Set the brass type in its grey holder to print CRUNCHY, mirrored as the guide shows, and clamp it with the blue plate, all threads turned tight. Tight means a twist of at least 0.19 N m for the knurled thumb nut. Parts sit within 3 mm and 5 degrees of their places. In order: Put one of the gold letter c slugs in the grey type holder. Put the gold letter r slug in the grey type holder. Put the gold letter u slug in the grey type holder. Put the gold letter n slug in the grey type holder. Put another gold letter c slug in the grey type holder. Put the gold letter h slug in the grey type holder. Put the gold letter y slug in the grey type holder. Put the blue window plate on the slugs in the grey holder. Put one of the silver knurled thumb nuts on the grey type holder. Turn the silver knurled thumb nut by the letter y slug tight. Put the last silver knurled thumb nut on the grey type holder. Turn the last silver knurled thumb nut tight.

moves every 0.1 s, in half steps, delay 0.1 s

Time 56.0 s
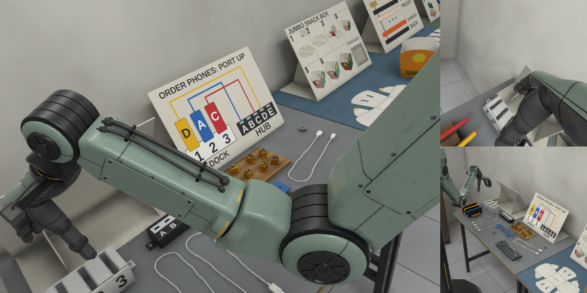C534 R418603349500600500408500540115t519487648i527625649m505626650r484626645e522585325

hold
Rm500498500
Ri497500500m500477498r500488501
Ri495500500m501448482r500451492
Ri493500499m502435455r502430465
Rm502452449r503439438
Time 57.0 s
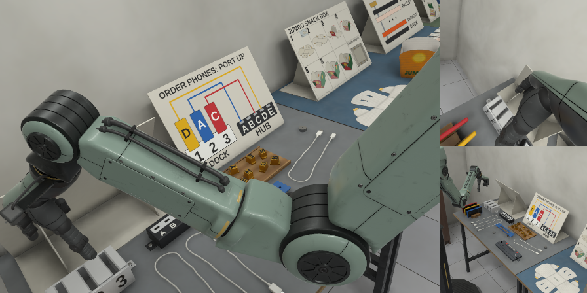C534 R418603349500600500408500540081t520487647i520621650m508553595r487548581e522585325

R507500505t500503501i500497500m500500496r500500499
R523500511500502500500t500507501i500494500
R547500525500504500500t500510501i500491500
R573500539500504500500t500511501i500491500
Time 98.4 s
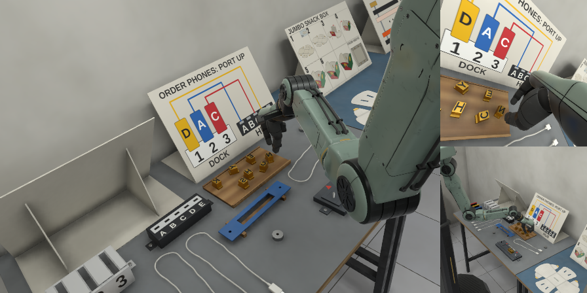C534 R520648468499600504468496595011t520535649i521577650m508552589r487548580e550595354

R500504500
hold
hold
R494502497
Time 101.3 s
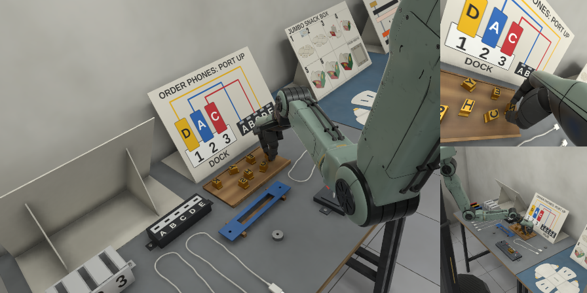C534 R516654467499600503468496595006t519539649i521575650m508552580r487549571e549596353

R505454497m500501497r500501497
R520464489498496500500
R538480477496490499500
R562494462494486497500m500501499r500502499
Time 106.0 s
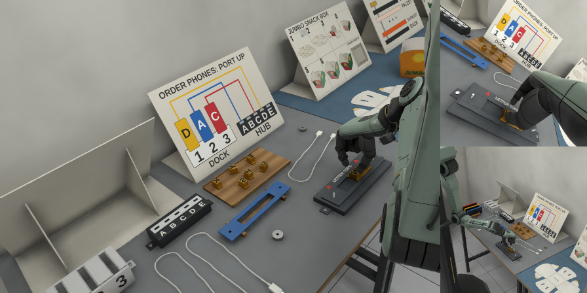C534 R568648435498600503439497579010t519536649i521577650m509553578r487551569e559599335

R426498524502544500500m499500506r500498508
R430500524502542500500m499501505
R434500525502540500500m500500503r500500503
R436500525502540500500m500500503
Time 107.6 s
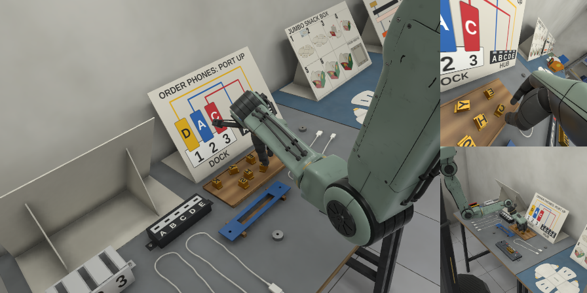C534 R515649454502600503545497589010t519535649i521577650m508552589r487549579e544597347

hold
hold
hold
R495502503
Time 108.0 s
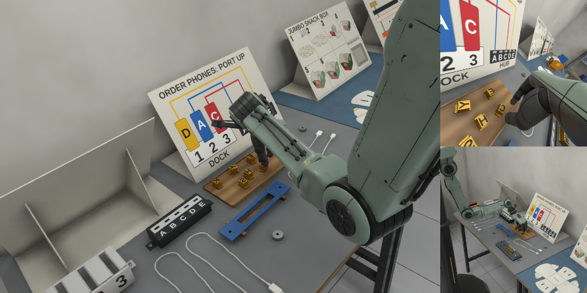C534 R514649454502600503545497589010t519535649i521577650m508552589r487549579e543597347

R489504505500502500500
R485510506500504500500
R483518508500506500500
R489522506
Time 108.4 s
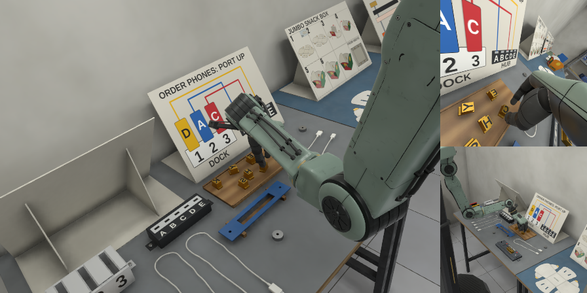C534 R513650455502600503547497588010t519535649i521577650m508552589r487549579e542596349

R495522503
R500518498
R500510498
hold
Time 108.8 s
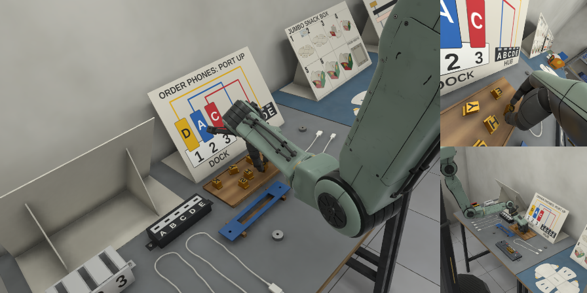C534 R511655456502600503548497588010t519535649i521577650m508552589r487549579e541596350

hold
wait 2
Rt500502500i500498500
Rt500505500i500494500
hold
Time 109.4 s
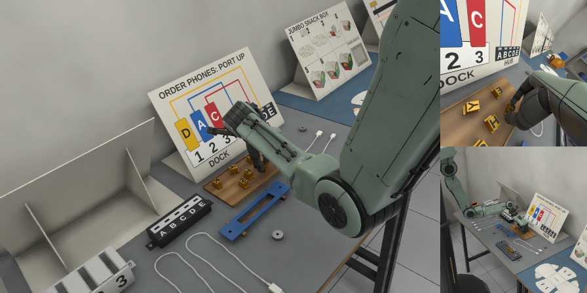C534 R511655456502600503548497588010t519535649i521576650m508552589r487549579e541596350

Rt500501499i500498499
Rt501505498i501495498m500500499r500500499
Rt501509497i501491497m500499496r500500496
Rt501511497i501490497
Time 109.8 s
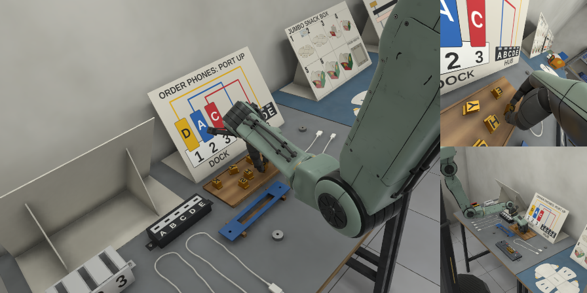C534 R511655456502600503548497588007t519537648i521574650m508553589r487549579e541596350

Ri502490497m500500496r500500496
Rm500500496r500500497
Rm500500496r500500497
Rm500500496r500500497
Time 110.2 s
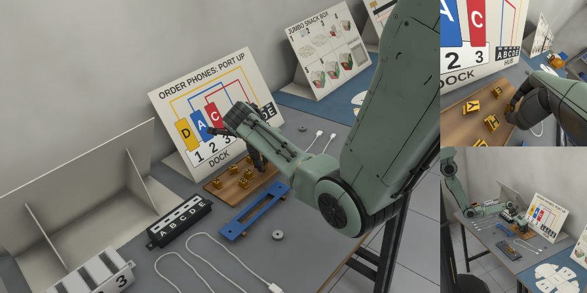C534 R511655456502600503548497588006t519537648i521573650m508552584r487549574e541596350

R500498500m500500496r500501497
R500488500
R502476500m500500496r500501497
R502464498
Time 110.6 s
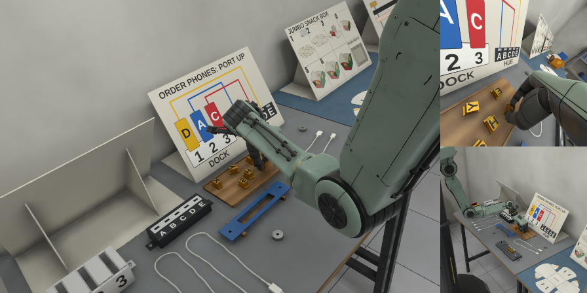C534 R511654456502600503548497588006t519537648i522573650m508552579r487550571e541596350

R505454497500498500500
R519464493498488500500m500502498r500501498
R537482485498476502500
R554494475496466501500
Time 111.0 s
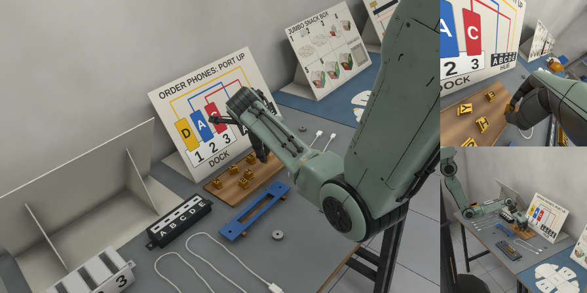C534 R513646455502600503545497589007t519537648i522573650m508553576r487550568e543596348

R567498469496458501500
R569498470496456501500
R567498469496456501500
R565500471496458499500
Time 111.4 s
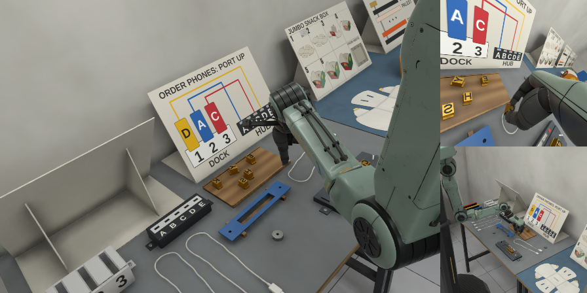C534 R528645448500600499512501599007t519537648i522573650m508554575r487551567e551599337

R565500471496458499500
R565500471494458499500
R565500471494458499500
R567500469494456497500
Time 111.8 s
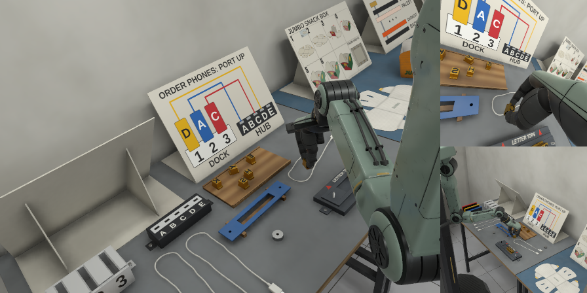C534 R542646442501600496480504598007t519537648i522573650m508554575r487551567e554599330

R569500470494456497500t502510498r500501500
R571500468494454497500
R567500469495456495500
R561500472495460495500
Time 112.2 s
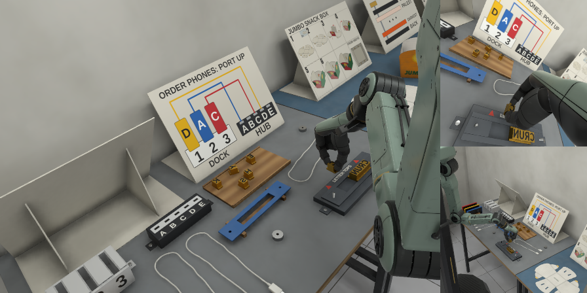C534 R558645435504600494449507585007t520537649i522573650m508554575r487552567e556599331

R545504480494470497500
R524506489496484497500
R509508495496494497500
hold
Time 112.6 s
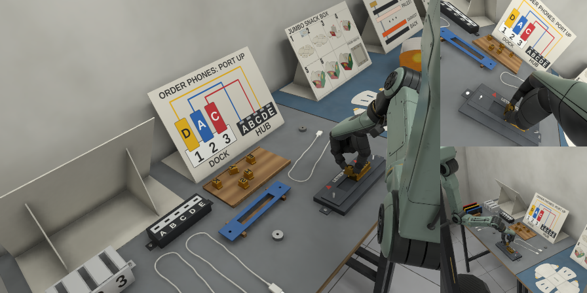C534 R566646431507600493434509575007t520537649i522573650m508554575r487552567e558599335

hold
hold
R502504502
R502512502
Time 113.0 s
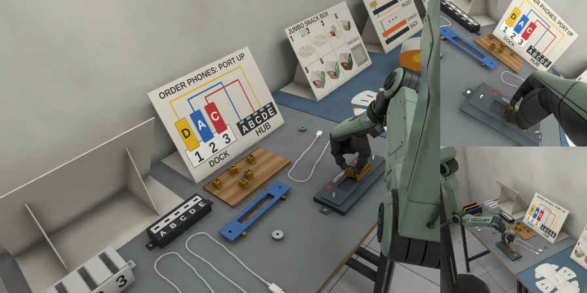C534 R566647431508599492434511574007t520537649i522573650m508554575r487552567e558599336

R502516502
R500518500
R500516500
R500514500
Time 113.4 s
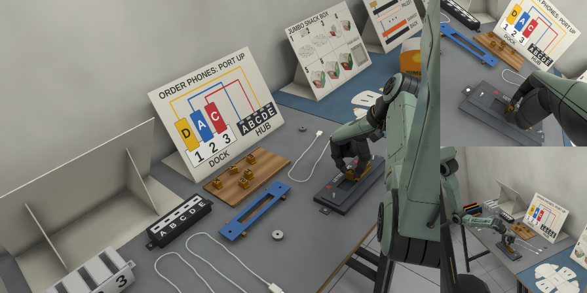C534 R566651431508599492434511574007t520537649i522573650m508554575r487552567e558599336

R500508500
R500504500
R498502502
R498500502502500500500
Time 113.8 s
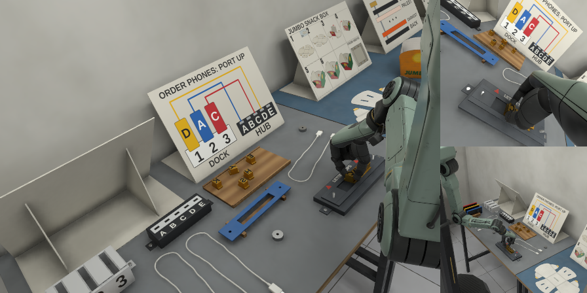C534 R566652431508599492434511574007t520537649i522573650m508554575r487552567e558599336

R500502500507500505500
R503504496511500510500
R505504495512500512500
R505504497510500512500
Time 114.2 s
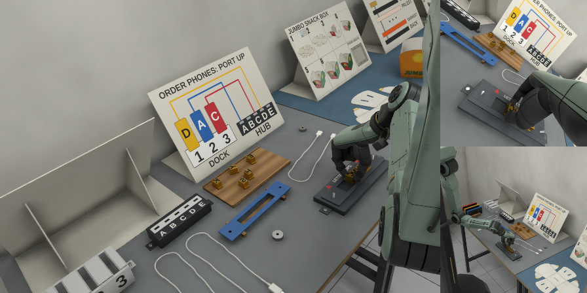C534 R567653431504600497434505575008t520537649i522573650m508554575r487552567e558599334

R504504499507502507500
R504504501504500503500
hold
R502500500
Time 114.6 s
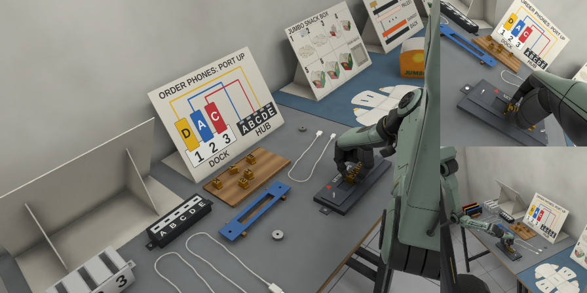C534 R567654431498600503433497575008t520537649i522573650m508554575r487552567e557599332

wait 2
R500500500t500505499i500496499
Rt500499500i500499500
R498500498i500501500
R498498498t500499500
R500488500t500499500i500501500
R500478500
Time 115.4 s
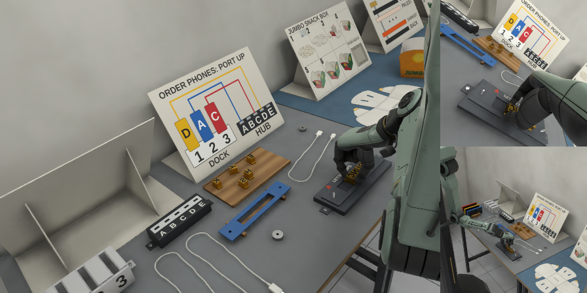C534 R567653431499600503433497575010t520535649i522575650m508554575r487552567e557599332

R494472501i500501500
R485474504m500500502r500498504
R462484513500502502500m500498508r500497507
R436494521i499501500m500499506r500497509
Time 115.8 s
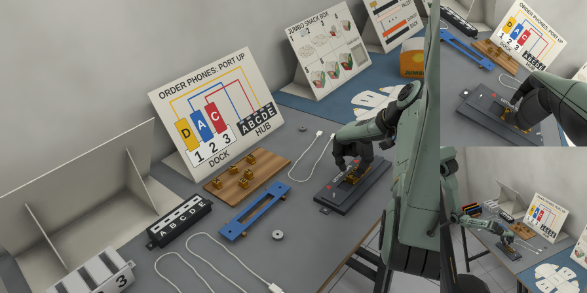C534 R566648431499600503433497575011t520535649i522576650m508554576r487551568e557599332

R413500528500504500500m500499509r500499507
R398500532m500500506r500500505
R390500533502504500500m500500506r500500503
R388500534502504502500r500500502
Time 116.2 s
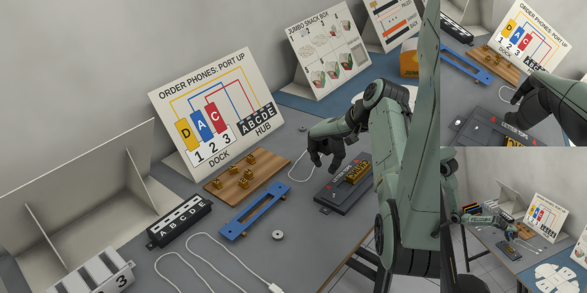C534 R548648437499600502435498576011t520535649i521577650m508552586r487549577e556599332

R388500534502504502500m499500502
R390498535502504502500
R390500533502504502500
R394498533m500500501
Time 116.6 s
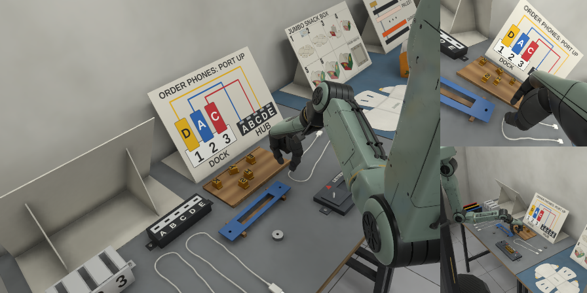C534 R524648444499600502438498578011t520535649i521577650m508552589r487549579e554599337

R413498528502502502500
R436500521502502502500
R464506513502502502500
R485510504
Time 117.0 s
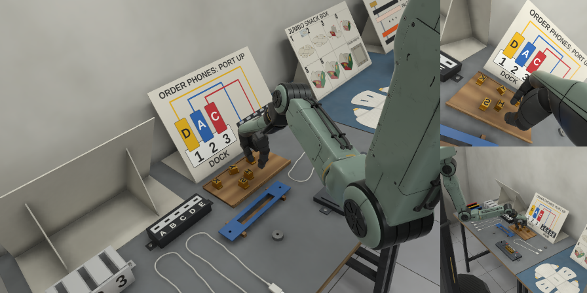C534 R504648450499600502439497579011t520535649i521577650m508552590r487549579e550598345

R496506501
hold
hold
hold
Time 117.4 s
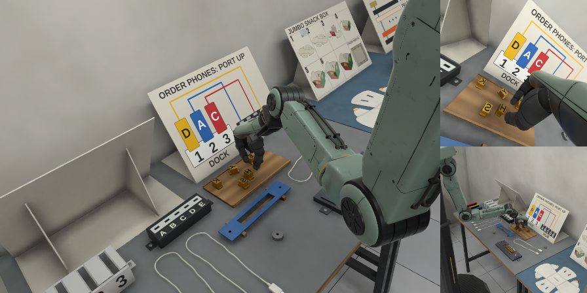C534 R502649451498600503440497580011t520535649i521577650m508552590r487549579e549597346

R496502497
R491504493
R487512490500502500500
R487518492
R491522495
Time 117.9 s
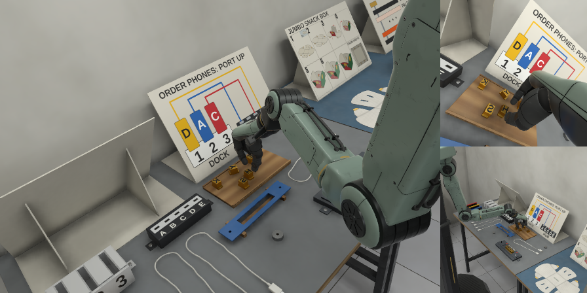C534 R501650450498600503440496580011t520535649i521577650m508552590r487549579e549598345

R496522497
R500518498
R500512500
hold
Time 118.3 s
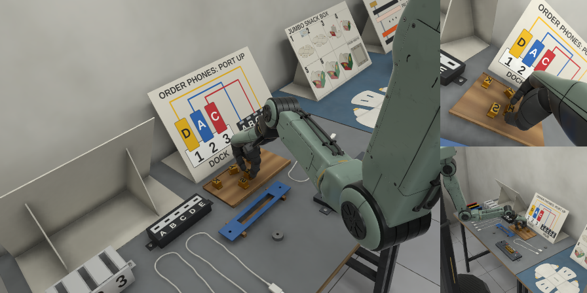C534 R499654449498600503440497580011t520535649i521577650m508552590r487549579e549598344

hold
hold
Rt499504500i500496500
Rt499506500i500495500
Ri501494500
